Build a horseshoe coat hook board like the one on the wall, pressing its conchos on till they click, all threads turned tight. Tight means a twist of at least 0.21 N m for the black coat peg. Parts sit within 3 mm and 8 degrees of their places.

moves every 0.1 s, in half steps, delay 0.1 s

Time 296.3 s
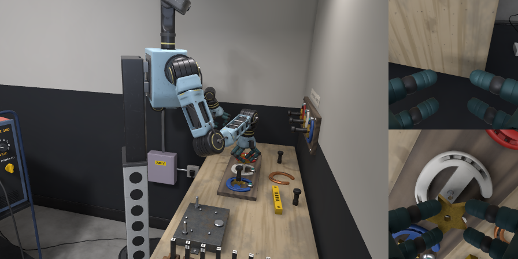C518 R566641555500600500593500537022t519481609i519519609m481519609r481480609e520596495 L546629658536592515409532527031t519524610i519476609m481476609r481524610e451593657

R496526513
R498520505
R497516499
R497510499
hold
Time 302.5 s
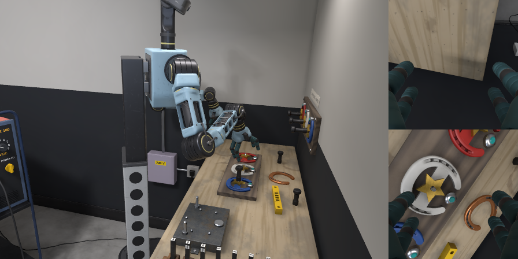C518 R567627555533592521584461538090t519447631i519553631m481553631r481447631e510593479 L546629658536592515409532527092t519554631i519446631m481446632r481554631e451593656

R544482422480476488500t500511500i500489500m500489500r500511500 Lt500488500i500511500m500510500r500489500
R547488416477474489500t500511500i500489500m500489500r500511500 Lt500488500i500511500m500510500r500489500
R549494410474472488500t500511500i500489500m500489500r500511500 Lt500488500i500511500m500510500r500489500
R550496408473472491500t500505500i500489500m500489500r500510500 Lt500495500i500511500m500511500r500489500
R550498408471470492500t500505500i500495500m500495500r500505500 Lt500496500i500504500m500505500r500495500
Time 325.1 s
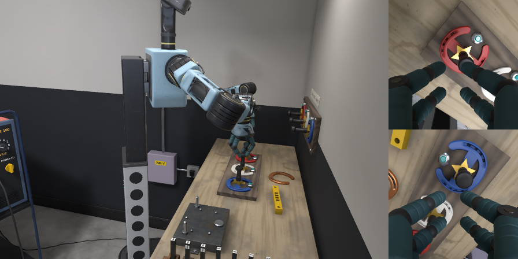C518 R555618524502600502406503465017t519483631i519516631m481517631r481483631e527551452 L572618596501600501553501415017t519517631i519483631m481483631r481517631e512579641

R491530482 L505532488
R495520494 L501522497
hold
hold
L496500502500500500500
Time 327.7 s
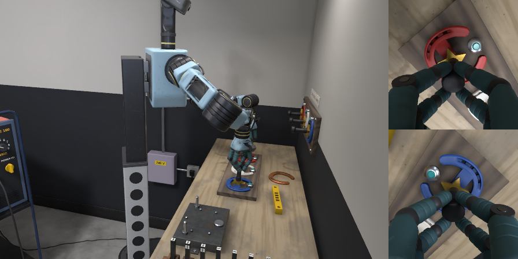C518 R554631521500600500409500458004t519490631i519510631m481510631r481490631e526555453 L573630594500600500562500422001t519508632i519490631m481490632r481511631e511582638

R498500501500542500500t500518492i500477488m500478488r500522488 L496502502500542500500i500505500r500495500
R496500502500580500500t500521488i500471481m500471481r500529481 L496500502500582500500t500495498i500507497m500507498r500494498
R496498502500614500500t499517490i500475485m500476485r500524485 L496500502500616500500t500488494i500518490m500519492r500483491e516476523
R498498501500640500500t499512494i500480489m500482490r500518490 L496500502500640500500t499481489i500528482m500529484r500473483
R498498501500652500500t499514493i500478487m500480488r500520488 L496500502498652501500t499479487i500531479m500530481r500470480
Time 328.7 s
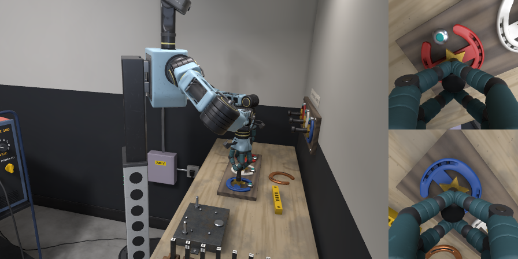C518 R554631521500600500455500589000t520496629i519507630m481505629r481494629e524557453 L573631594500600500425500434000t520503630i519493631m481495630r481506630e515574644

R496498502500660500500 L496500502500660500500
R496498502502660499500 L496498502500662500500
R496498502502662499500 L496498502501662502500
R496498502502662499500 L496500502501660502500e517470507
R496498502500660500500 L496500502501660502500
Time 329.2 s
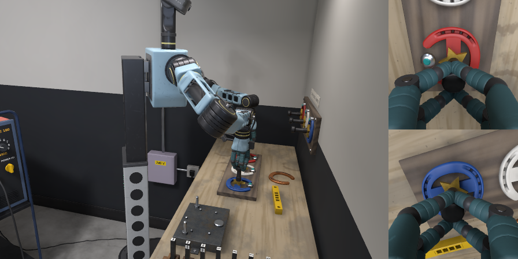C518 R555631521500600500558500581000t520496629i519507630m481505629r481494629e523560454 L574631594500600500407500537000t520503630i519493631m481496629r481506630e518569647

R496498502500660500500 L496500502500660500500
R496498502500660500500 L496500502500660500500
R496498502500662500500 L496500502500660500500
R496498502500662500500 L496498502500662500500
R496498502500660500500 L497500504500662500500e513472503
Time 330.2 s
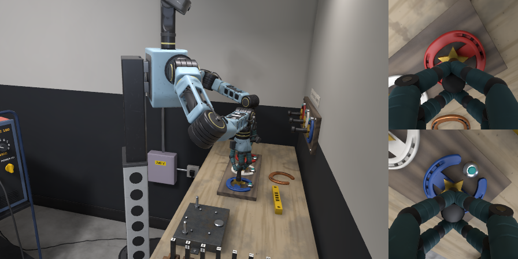C518 R554631521499600500532500405000t520497629i519507630m481505629r481494629e516569456 L573631594500600500584500554000t520503630i519493631m481496629r481506630e522559649

R497498504499630498500t499510494i500480489m500483490r500518490 L497500504500630500500t499489493i500522486m500517489r500481488
R497498504499598498500t499497499i500497497m500498498r500502498e463546525 L499500503500598500500t499503499i500505496m500501498r500497497
R497498504500562500500t499488502i500508501m500510502r500491502 L499498503500562500500t499512501i500492500m500489501r500509501
Rt499488502i500511502m500512502r500489502 L499498503t499513502i500490501m500488502r500511502
Rt499489502i500511502m500512502r500488502 Lt499513502i500489501m500487503r500511502
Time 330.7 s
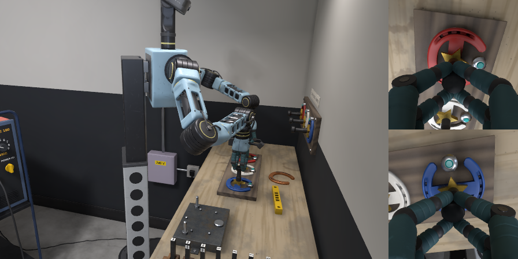C518 R554631521500600500460500408004t519490630i519510630m481509630r481491630e510576459 L573631594499600500599501484003t520510630i519490630m481491629r481510630e523557649

Rt499495501i500509501m500509501 Lt499506500m500490501r500509501
Rt500499500i500503500m500502500r500498500 Lt499501500i500498500m500497500r500502500
Rt500501500i500499500 Li500501500m500501500r500499500
Rm500498500
Lt500499500m500502500
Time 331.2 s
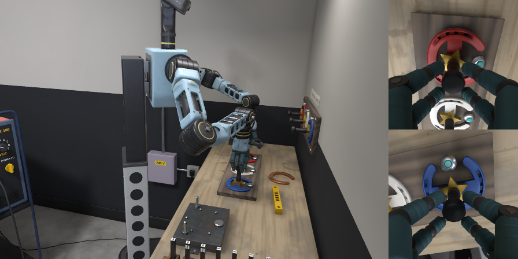C518 R554631521500600500457500410019t519483631i519518631m481518631r481482631e509578460 L573631594500600500598501480018t518517631i519483631m481482631r481518631e523557649

R498500501500490500500r500501500 L496500502499490498500
R498500501500470500500 L496500502499470498500
R498498501499438498500 L496498502500438500500
R498498501499402498500 L498498501500400500500e499506498
R498498501500372500500 L498498501500372500500
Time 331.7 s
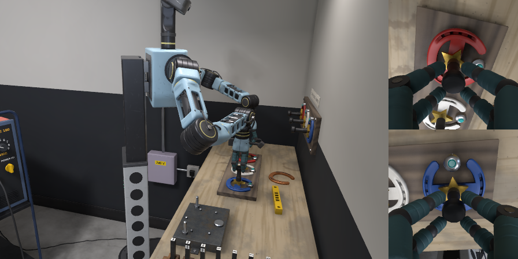C518 R554631521500600500476500403017t519483631i519517631m481517631r481483631e510576459 L573631594500600500600500500017t518517631i519483631m481483631r481517631e523558649

R498498501500354500500 L498500501500354500500
R498498501500344500500 L496500502500344500500
R496498500500342500500 L496500502500340500500
R496500500500340500500 L496498502500340500500e494516496
R497500499500340500500 L496500502500340500500
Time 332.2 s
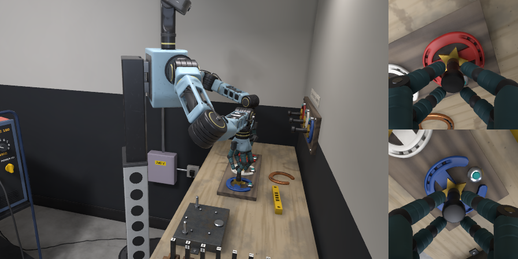C518 R554631521500600500576500435017t519484631i519517631m481517631r481483631e517568455 L573631594500600500544500590017t518517631i519483631m481483631r481517631e521561649

R498498501500340500500 L498498501500340500500
R498498501500340500500 L498500501500340500500
R498498501500340500500 L498498501500340500500
R498498501500340500500 L498500501500340500500
R498498501500340500500 L496498502500340500500e490522494
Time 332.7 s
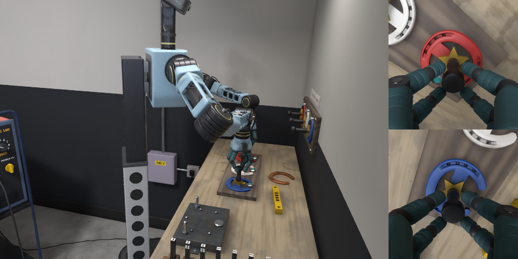C518 R554631521500600500596500528017t519484631i519517631m481517631r481483631e520563454 L573631594500600500450500586017t518517631i519483631m481483631r481517631e520565648

R498498501500340500500 L496500502502340499500
R496500502500340500500 L496500502502338499500
R496500502499340498500 L498498501501338497500
R498500501499340498500 L498498501499338498500
R498498501499338498500 L498498501499340498500e487524488
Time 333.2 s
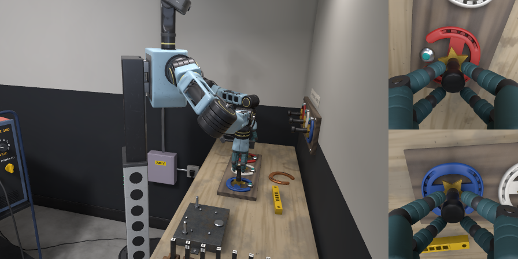C518 R554631521500600500519500598017t519484631i519517631m481517631r481483631e522560454 L574631594500600500400500494017t518517631i519483631m481483631r481517631e518570646

R498498501498338501500 L496500502500340500500
R496498502498340501500 L496500502500340500500
R498498501500340500500 L496500502500340500500
R498498501500340500500 L496500502502340499500
R497498499500340500500 L496500502502340499500e485526479
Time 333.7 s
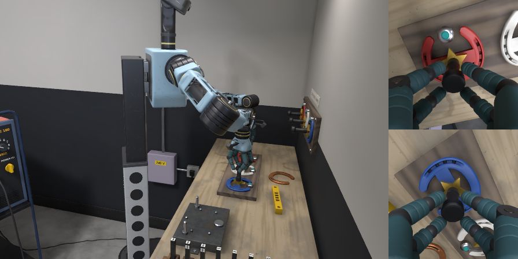C518 R554631521500600500421500562017t519484631i519517631m481517631r481483631e524558453 L573631594500600500459500409017t518517631i519483631m481483631r481517631e515575643

R496498502499342498500 L496500502502342499500
R496500502499358498500t500505500i500494500m500494500r500505500 L498498501500358500500t500495500i500506500m500505500r500494500
R496500502499384498500 L498498501500386500500
R498498501500420500500t500505500i500494500m500494500r500505500 L498500501500420500500t500495500i500506500m500505500r500494500
R498498501500454500500t500506500i500494500m500494500r500505500 L496500502t500495500i500506500m500505500r500494500
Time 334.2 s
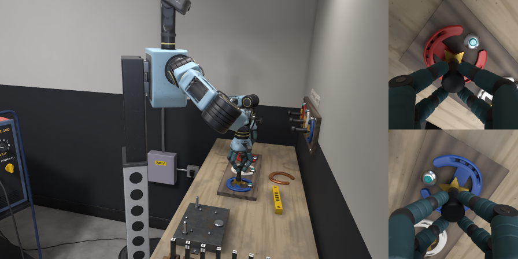C518 R554631521500600500406500467008t519488631i519512632m481512631r481488631e526556453 L573631594499600500555500417007t518512631i519488631m481487631r481512631e511581638

Rt500500499i500499500m500494500r500505500 Lt500495500i500506500m500505500r500499500
Rt500499500m500494500r500505500 Lt501500500i500501500m500503500
R496500502500510500500i500500499r500506499 L496500502499508498500t500493496i500512494m500512494r500488494
R498500501500530500500t500505499i500492497m500493497r500507497 L498500501499528498500t500485492i500523487m500522487r500476487
R498500501500562500500t500513494i500480490m500481489r500518490 L498500501500560500500t500480488i500530480m500529481r500469480e511484512
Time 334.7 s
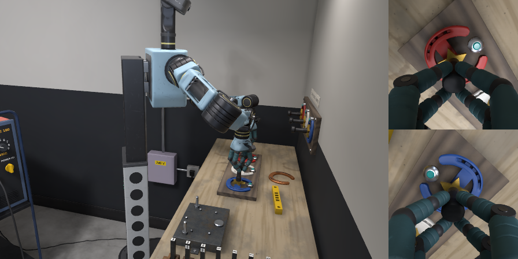C518 R554631521500600500408500461006t519488631i519511631m481508632r481491632e526556453 L573631594500600500560500420000t519508630i519492631m481493630r481509631e511582638

R498498501500598500500t500520490i500470483m500471481r500527483 L498498501500598500500t500482490m500526483
R498498501500628500500i500473484 L498498501500630500500t499489495i500520488m500518490r500480489
R499498503500648500500t499515492i500473483m500473482r500527483 L498498501500648500500i500521488
R498498501500656500500t499515492i500472482m500472481r500528482 L498498501500656500500t499488494i500524486m500521488r500477487e521468523
R498498501500660500500 L498498501500658500500t499485492i500526483m500523485r500474484
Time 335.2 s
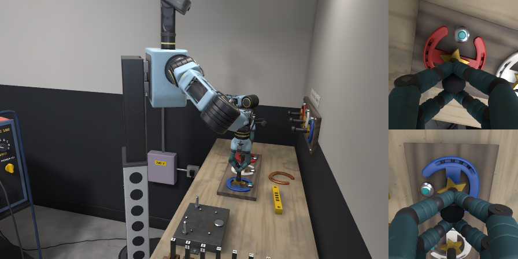C518 R554631521500600500406500533000t520495629i519506630m481505630r481494630e525557453 L573631594500600500491500400000t519505629i519494630m481495629r481506630e513578641

R498498501500660500500t499515491 L498498501500660500500i500528482m500525484r500473483
R498498501500660500500 L498498501498660501500t499485491r500473482
R498498501500660500500 L496498502498660501500
R497498499500660500500 L496498502498660501500e516468514
R497498499500662500500 L496498502500660500500
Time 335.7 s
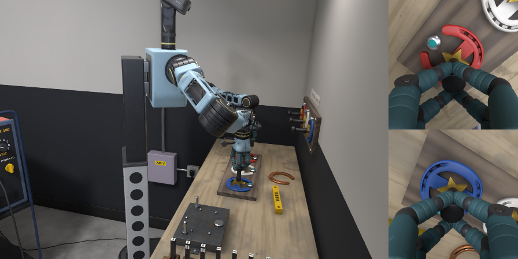C518 R555631521500600500496500600000t520495628i519506630m481505630r481494630e523559454 L574631594500600500404500472000t520505628i519494630m481495629r481506630e517571646

R496498500500662500500 L496498502500660500500
R496498500500662500500 L496498502500660500500
R496498500500660500500 L496498502500662500500
R496498500500660500500 L496498502500662500500
R496498500500660500500e490516503 L496498502500660500500e516472505
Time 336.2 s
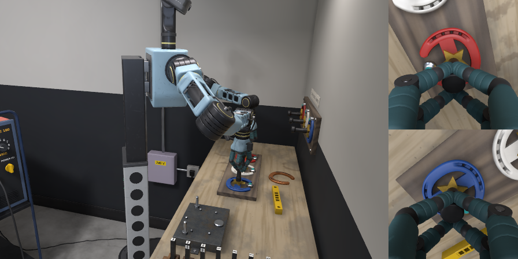C518 R555631521500600500587500549000t520495628i519506630m481505630r481494630e521563454 L574631594500600500432500573000t520505628i519494630m481495629r481506630e519566648

R495498503502660499500 L497498504500660500500
R495498503502660499500 L497498504500660500500
R495498503502662499500 L497498504500660500500
R495498503503662501500 L497498504500660500500
R496498504501662502500 L497498504500662500500
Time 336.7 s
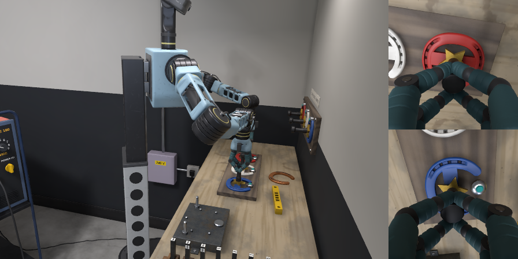C518 R555632521500600500589500454000t520495628i519506630m481505630r481494630e518566455 L573631594500600500523500597000t520504628i519494630m481495629r481506630e521562649

R496498504500660500500 L497498504500662500500e513476498
R496498504500660500500 L497498504500660500500
R496498504500658500500 L497498504500658500500
R497498504500642500500t499513493i500475484m500475483r500525484 L499498503500642500500t499487493i500525484m500522486r500476485
R498496505500616500500t499503498i500488493m500488492r500512493 L499498503500616500500t499497498i500512493m500509495r500489494
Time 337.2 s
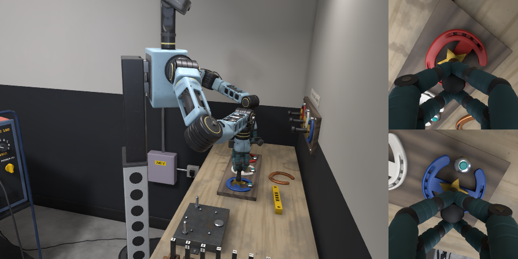C518 R554632521500600500501500400000t520495628i519506630m481505630r481494630e513573457 L573631594500600500597500525000t520504628i519494630m481495629r481506630e523558649

R498496505499580498500t499492501i500504499m500505499r500495499 L499498503500580500500t499508502i500496500m500494501r500505500
R498498505499546498500t499489503i500510501m500511501r500489501 L499498503499546498500t499512502i500490501m500489502r500510501
Rt499488503i500511501m500512501r500488501 Lt499512502i500489501m500487502r500511501
Rt499490502i500510501m500512501r500489501 Lt499509502i500490501m500488502r500511502
Rt499497501m500506501r500496501 Lt500502501i500495500m500492501r500505501
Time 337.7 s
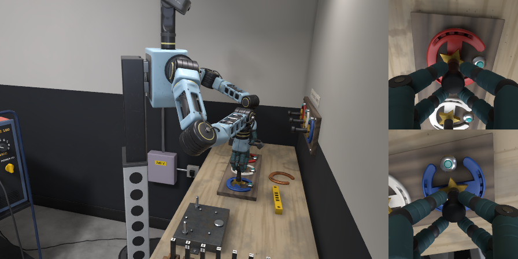C518 R554631521500600500457500410015t519484631i519515631m481515631r481485631e509578460 L574631594500600500598500481015t519516631i519485631m481485631r481515631e523557649

R497498499t500501500i500501500m500501500 Li500499500m500499500r500501500
Rm500498500r500502500 Li500501500m500502500r500498500
Ri500498500
R498498501500496500500r500501500 L496498502500496500500i500501500
R496498502500480500500 L496498502500480500500
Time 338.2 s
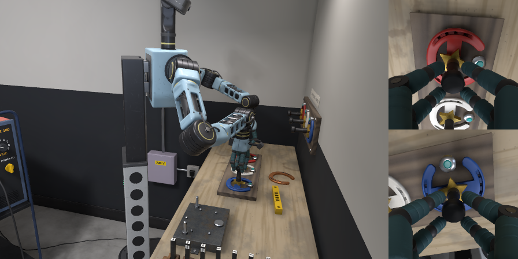C518 R554631521500600500457500410018t519483631i519517631m481517631r481483631e509578460 L574631594500600500598500480018t519517631i519483631m481483631r481517631e523557649

R496498502500456500500 L496500502500456500500
R498500501500418500500 L498500501500420500500e499502498
R498500501500386500500 L498498501500386500500
R498498501500362500500 L498498501500360500500
R498498501500348500500 L498498501500348500500
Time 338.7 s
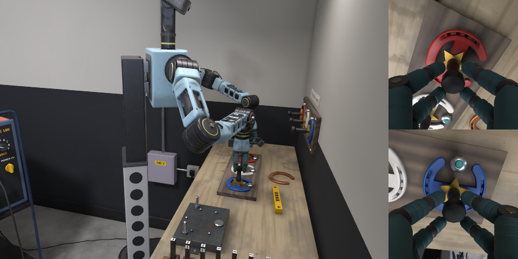C518 R554631521500600500502500400017t519483631i519517631m481517631r481483631e511575458 L573631594500600500597500525018t519517631i519483631m481483631r481516631e523558649

R498498501500342500500 L496500502500342500500
R498498501500340500500 L496500502500340500500
R497498499500340500500 L496500502500340500500e494518496
R497498499500340500500 L498500501500340500500
R496500500500340500500 L498498501500340500500
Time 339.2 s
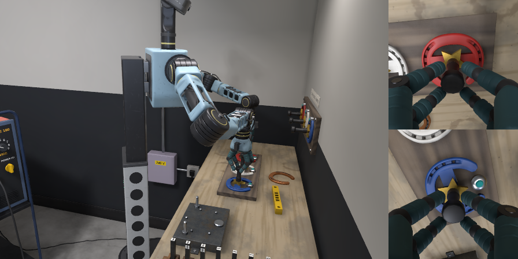C518 R554631521500600500589500454017t519483631i519517631m481517631r481483631e517567455 L573631594500600500524500597018t519517631i519483631m481483631r481516631e521562649

R496500502500340500500 L498498501500340500500
R498498501500340500500 L496498502500340500500
R498498501500340500500 L496500502500338500500e490522494
R498498501500340500500 L496500502500338500500
R498500501500340500500 L498498501502338499500
